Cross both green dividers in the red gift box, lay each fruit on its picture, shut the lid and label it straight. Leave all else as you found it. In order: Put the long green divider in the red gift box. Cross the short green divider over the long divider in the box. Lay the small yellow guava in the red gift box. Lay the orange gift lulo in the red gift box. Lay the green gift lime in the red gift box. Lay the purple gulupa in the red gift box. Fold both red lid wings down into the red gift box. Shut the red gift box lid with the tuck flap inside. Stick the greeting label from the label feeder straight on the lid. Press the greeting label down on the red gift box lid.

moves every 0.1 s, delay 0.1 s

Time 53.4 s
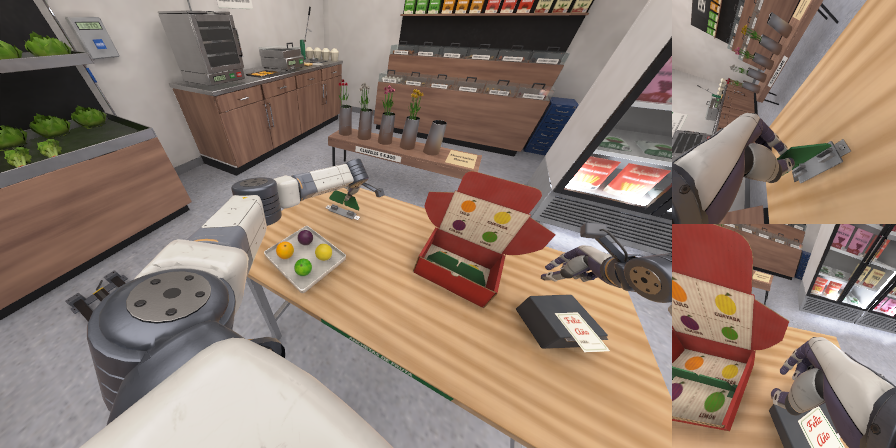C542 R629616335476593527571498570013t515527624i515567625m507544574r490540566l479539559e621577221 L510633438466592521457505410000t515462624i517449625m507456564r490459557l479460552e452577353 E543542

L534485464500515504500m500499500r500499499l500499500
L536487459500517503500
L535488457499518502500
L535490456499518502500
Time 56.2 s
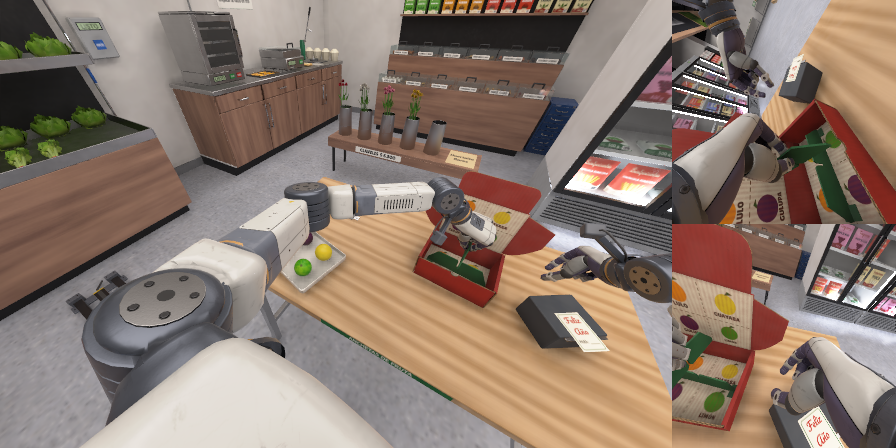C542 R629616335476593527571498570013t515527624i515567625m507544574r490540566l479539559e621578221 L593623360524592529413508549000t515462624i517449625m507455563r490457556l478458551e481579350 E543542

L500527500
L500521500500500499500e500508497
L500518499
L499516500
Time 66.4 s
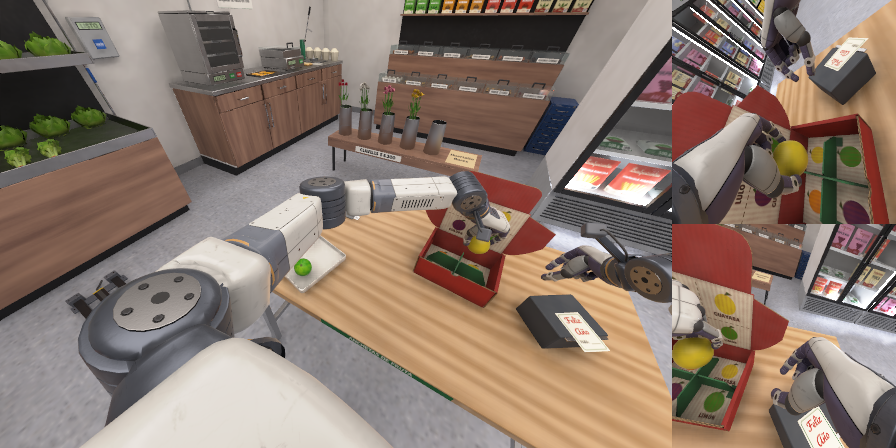C542 R629616335476593527571498570013t515527624i515567625m507544574r490540566l479539559e621577221 L603619362510597520401510504035t516489624i516422625m506455563r490457556l478458551e492574348 E543542

L510504499
hold
hold
hold
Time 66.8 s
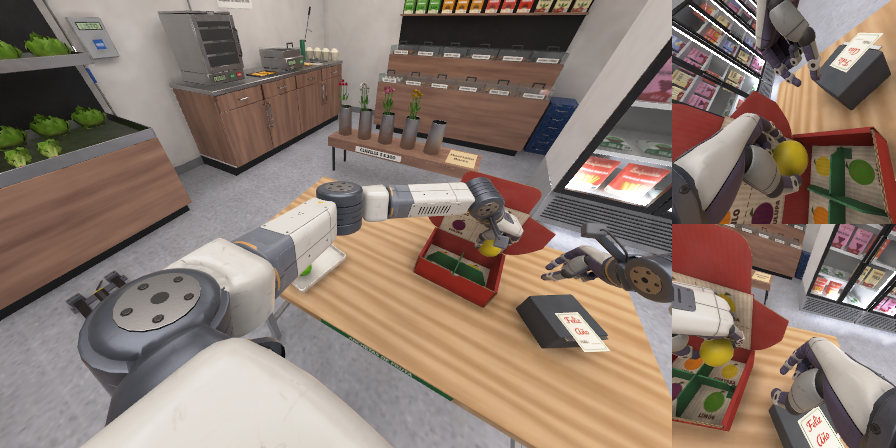C542 R629616335476593527571498570013t515527624i515567625m507544574r490540566l479539559e621577221 L609621362510597523400509503035t516489624i516422625m506455563r490457556l478458551e499575344 E543542

L500508502
L500516503
L501525503
L502528503
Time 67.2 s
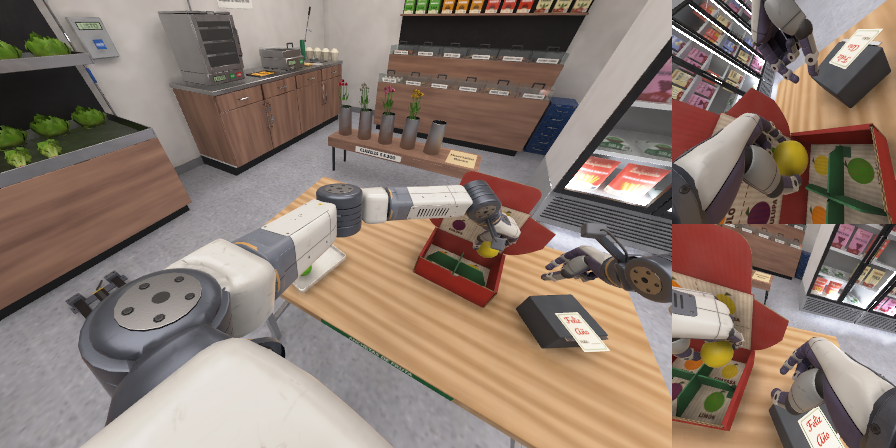C542 R629616335476593527571498570013t515527624i515567625m507544574r490540566l479539559e621577221 L609624362510597523400509503035t516489624i516422625m506455563r490457556l478458551e499576344 E543542

L502531503
L503530504
L502527503
L502523502
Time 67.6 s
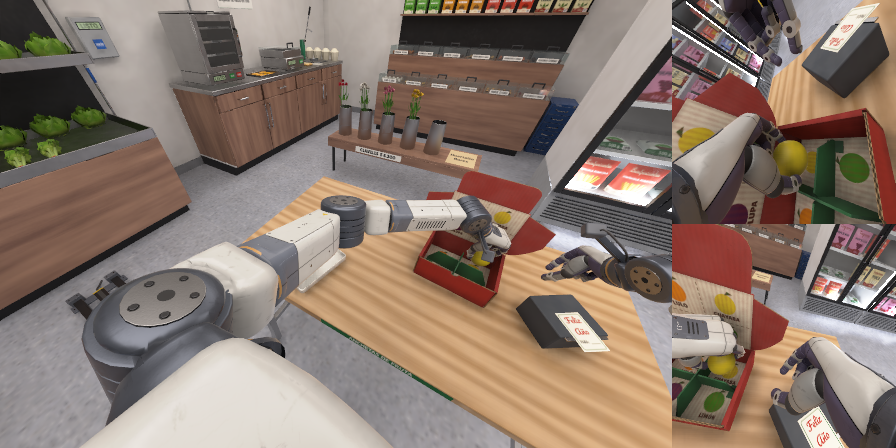C542 R629616335476593527571498570013t515527624i515567625m507544574r490540566l479539559e621577221 L609635363510597522400509503035t516489624i516422625m506455563r490457556l478458551e501582341 E543542

L501518502
L501514502e505502496
L501512501
L501510502
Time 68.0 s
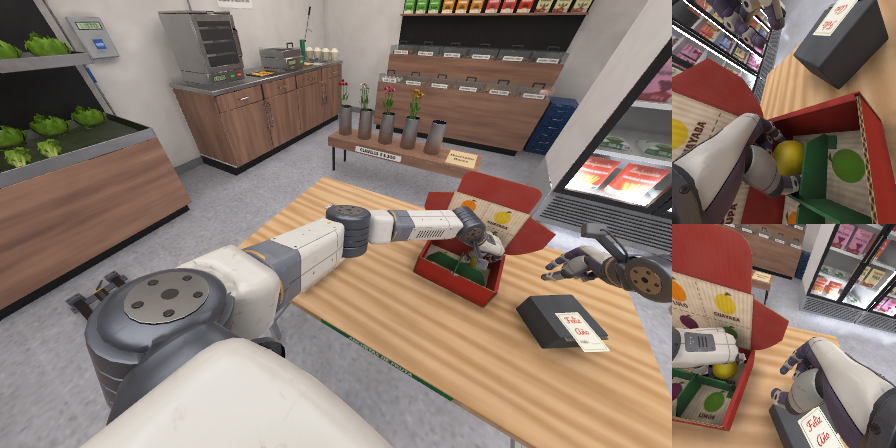C542 R629616335476593527571498570013t515527624i515567625m507544574r490540566l479539559e621577221 L610644364510597522400509503035t516489624i516422625m506455563r490457556l478458551e503585338 E543542

hold
hold
hold
L500500500
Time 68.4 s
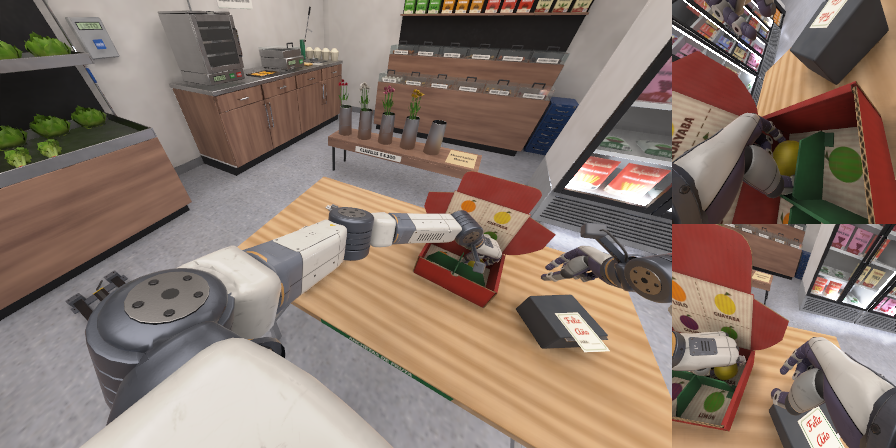C542 R629616335476593527571498570013t515527624i515567625m507544574r490540566l479539559e621577221 L611647365510597523400510503035t516489624i516422625m506455563r490457556l478458551e504586337 E543542

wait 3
L500499500t501491500i500509499
L500497499t500497500i500503500
L499487498t500501500i500499500
L498475497t500502500i501497500
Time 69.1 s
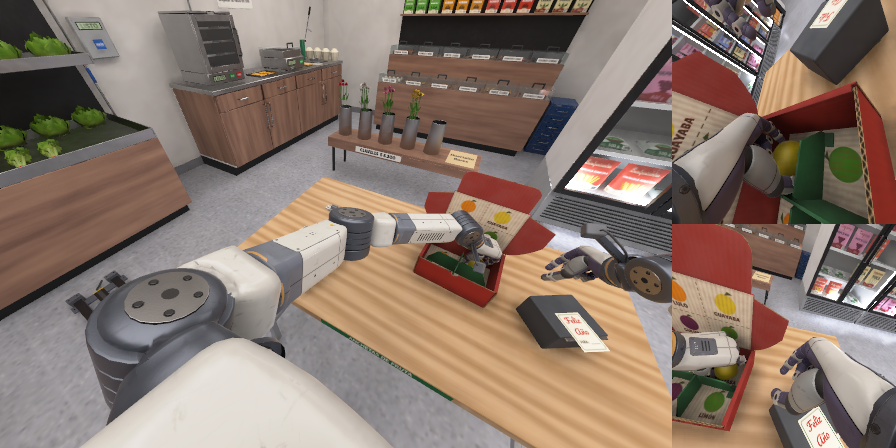C542 R629616335476593527571498570013t515527624i515567625m507544574r490540566l479539559e621577221 L611647365510597523400509503035t516489625i515421625m506455563r490457556l478458551e504586337 E543542

L496464497t500502500
L491461496t500501500i500497500m500500502r500501501l500501501
L481467498499501500500t499499500m500501506r500501502
L469478500498502501500m500502507r500502506l500501504
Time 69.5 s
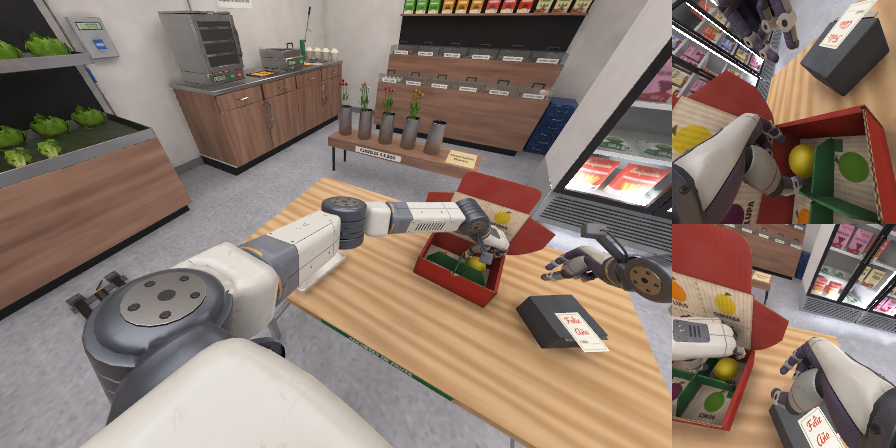C542 R629616335476593527571498570013t515527624i515567625m507544574r490540566l479539559e621577221 L609635364510597523401510503039t516491625i516418625m506455563r490457556l478458551e500581342 E543542

L456487504m500501507r500501504l501501504
L448492505497501501500m500500505r500501507l501501506e448495520
L442496505497501501500r500501505e444494518
L441497506496501502500m500499502l500501504
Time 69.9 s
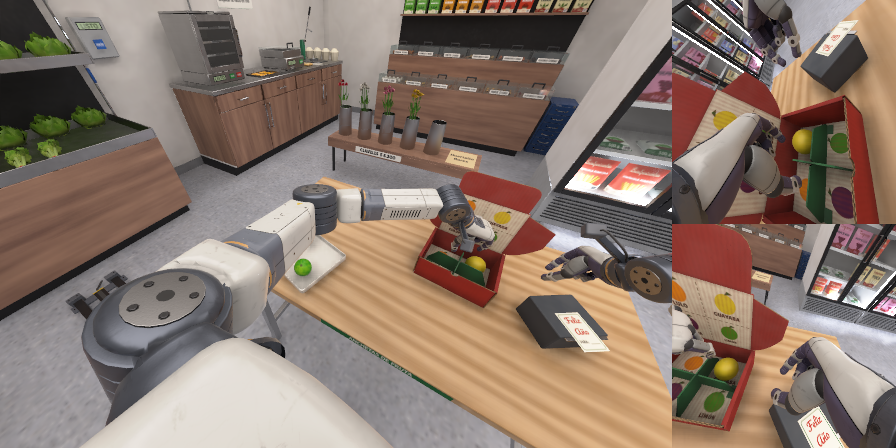C542 R629616335476593527571498570013t515527624i515567625m507544574r490540566l479539559e621577221 L593628364510597521401509504037t515490625i515417625m506457572r490459562l478460555e483579350 E543542

L441499506496501502500m500500501l500500502
L441499507496501502500m500500501r500500501l500500501
L440501506496501502500
L441500507496500502500
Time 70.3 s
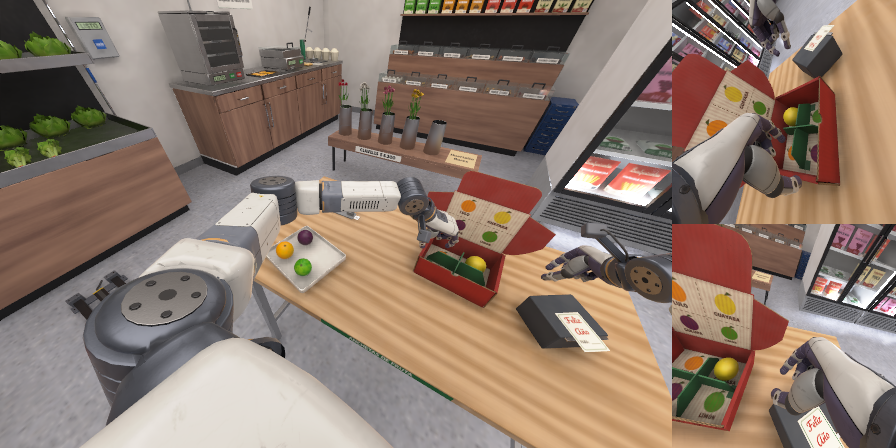C542 R629616335476593527571498570013t515527624i515567625m507544574r490540566l479539559e621577221 L569627366508598516400507505037t515490625i515417625m506457574r490460566l478461559e459577354 E543542

L441501507496500502500
L442501508496500502500
L441502508496500502500
L441501508496499501500e451484486
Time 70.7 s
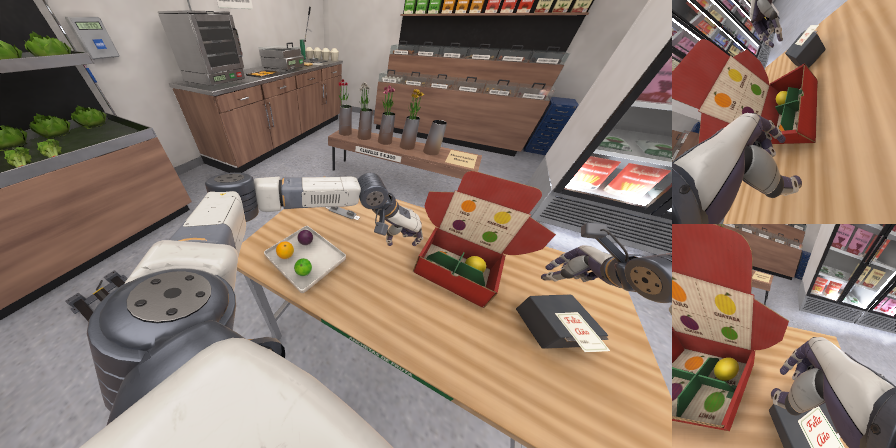C542 R629616335476593527571498570013t515527624i515567625m507544574r490540566l479539559e621577221 L545627368506599511400506505037t515490625i515417625m506457574r490460566l478461559e438574351 E543542

L441501507496499501500e454482484
L442501508496499502500
L442501508496499502500
L442501508497499502500
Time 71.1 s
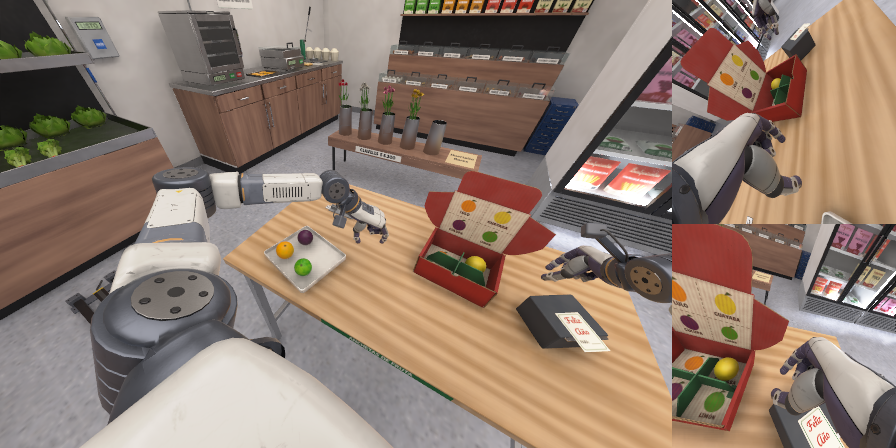C542 R629616335476593527571498570013t515527624i515567625m507544574r490540566l479539559e621577221 L520627371505600506400504504037t515490625i515417625m506457574r490460566l478461559e418567344 E543542

L441501508497499502500
L442501507
L442501508497499501500
L442501508
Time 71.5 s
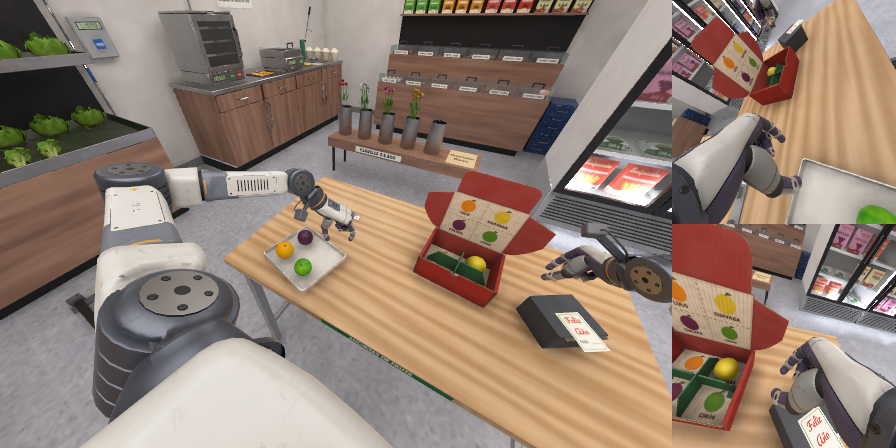C542 R629616335476593527571498570013t515527624i515567625m507544574r490540566l479539559e621577221 L496627374503600503400502502037t515490625i515417625m506457574r490460566l478461559e404559335 E543542

L441502509498499501500
L441503508499500502500
L442504508
L446506507500500501500
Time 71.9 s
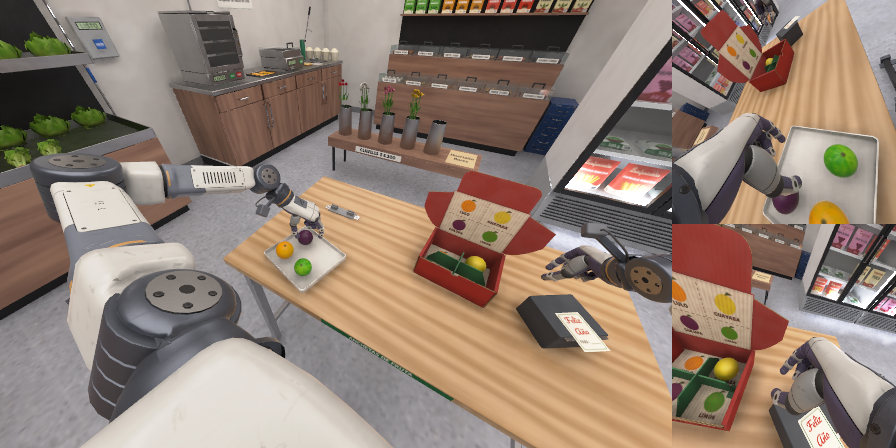C542 R629616335476593527571498570013t515527624i515567625m507544574r490540566l479539559e621577221 L472628377501600500400501501037t515490625i515417625m506457574r490460566l478461559e395551326 E543542

L456508505
L469509503500500501500
L484507502
L494503502
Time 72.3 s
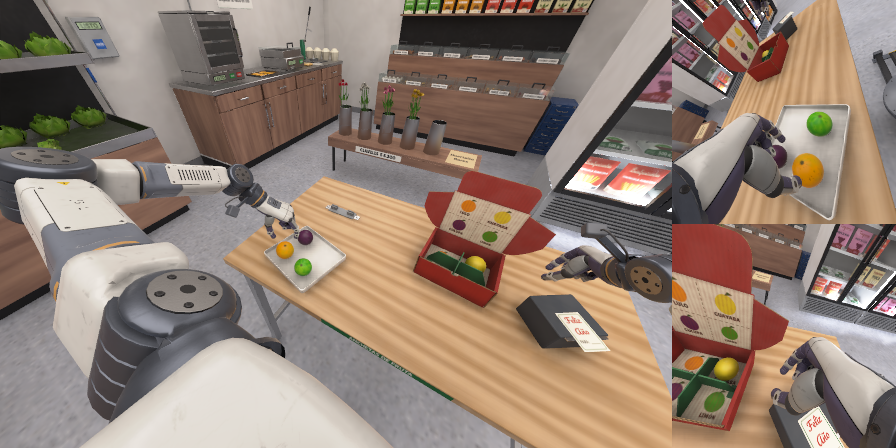C542 R629616335476593527571498570013t515527624i515567625m507544574r490540566l479539559e621577221 L455630379501600500400501501037t515490625i515417625m506457574r490460566l478461559e391547321 E543542

hold
hold
hold
Lt500510500i499490500
hold
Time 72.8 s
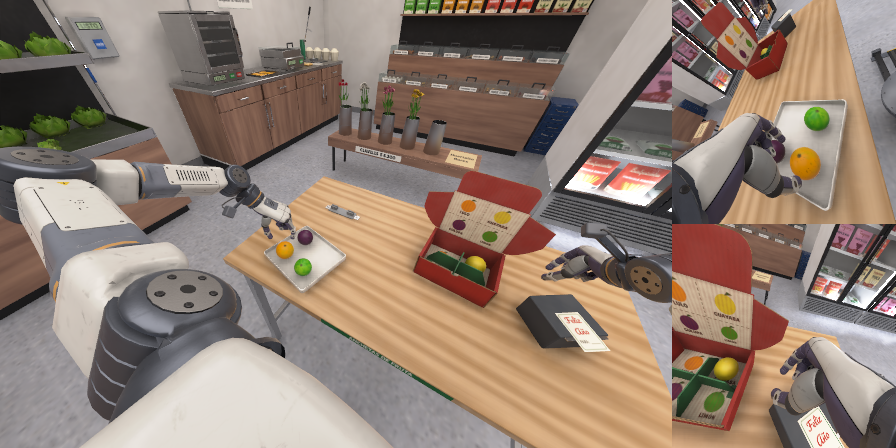C542 R629616335476593527571498570013t515527624i515567625m507544574r490540566l479539559e621577221 L452632379500600500400500501038t515490625i515417625m506457574r490460566l478461559e391547321 E543542

L501508500t500508500i500492500
L500517500
L500523500
L500523501
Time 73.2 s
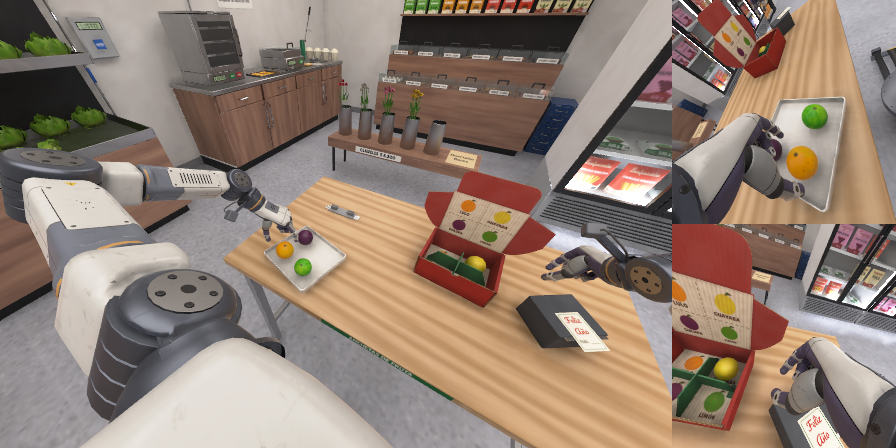C542 R629616335476593527571498570013t515527624i515567625m507544574r490540566l479539559e621577221 L452636379500600500400500501052t515499625i515407626m506457574r490460566l478461559e392548322 E543542

L500522500
L500519500
L500515500
L500511500
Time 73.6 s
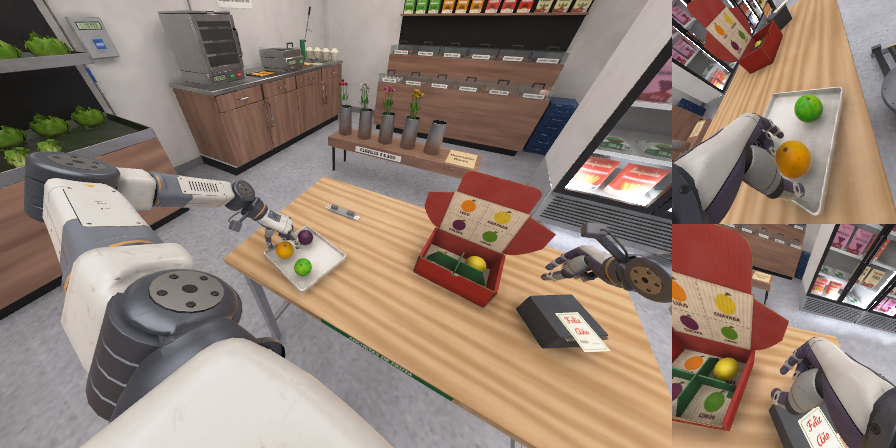C542 R629616335476593527571498570013t515527624i515567625m507544574r490540566l479539559e621577221 L452644379500600500400500501052t515500625i515407626m506457574r490460566l478461559e394551325 E543542

L500507500
hold
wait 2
Lt500490500i500511500
hold
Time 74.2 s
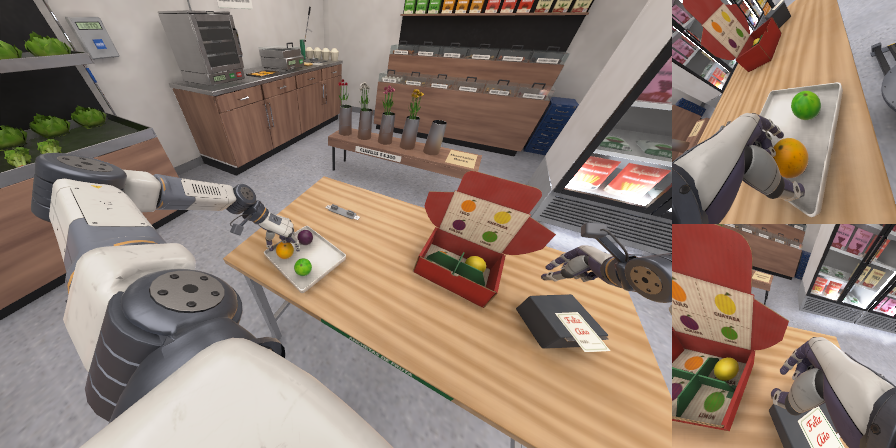C542 R629616335476593527571498570013t515527624i515567625m507544574r490540566l479539559e621577221 L452647379500600500400500501052t515500625i515407626m506457574r490460566l478461559e395552326 E543542

Lt500490500i500511500
Lt500491500i500504500
Lt501500500i500502500
Lt500496500i500506500m500500498r500500498l501500499
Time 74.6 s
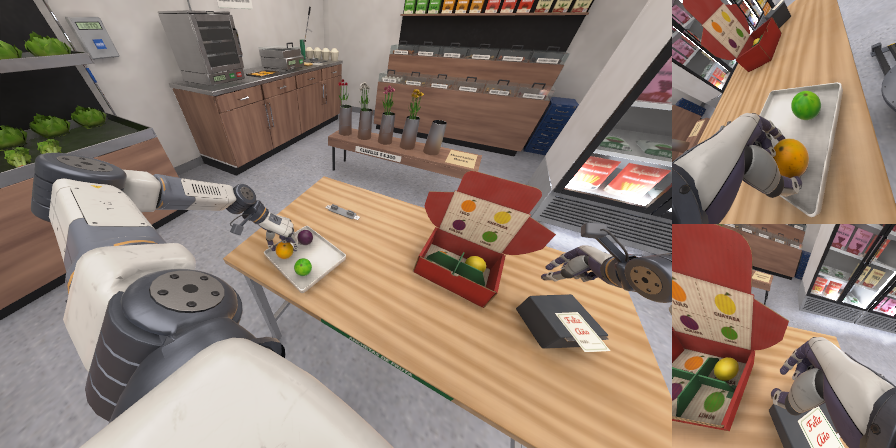C542 R629616335476593527571498570013t515527624i515567625m507544574r490540566l479539559e621577221 L452647379500600500400500501038t515490625i515417626m506457574r490460566l478461559e395552326 E543542

Lt501493499i501512499m500500497r500500497l501500497
Lt500490499m500500497
Lt500488499i501512499m500500497r500500497
Lt501487499i501512499m500500497r500500497l500500498
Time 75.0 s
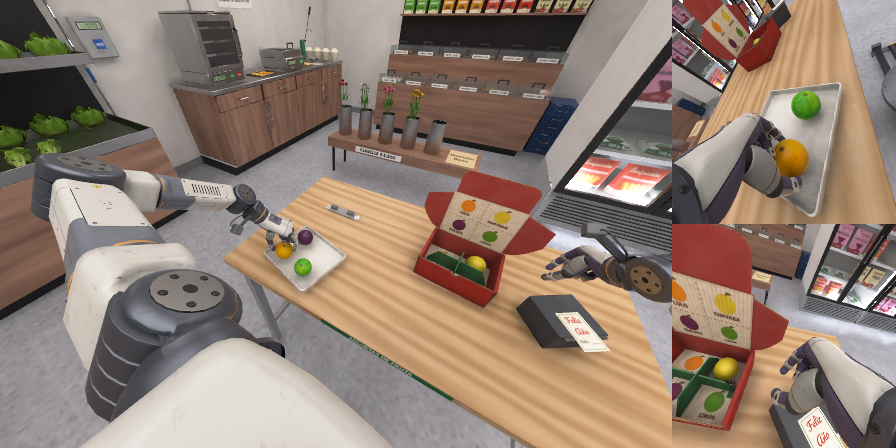C542 R629616335476593527571498570013t515527624i515567625m507544574r490540566l479539559e621577221 L452647379500600500400500501037t515491625i515419626m506456572r490460564l479461557e395552326 E543542

Lm500500497l500500498
Lt501487499m500500497r500500497l500499498
hold
L500497500t500488499m500500497r500499497l500499498
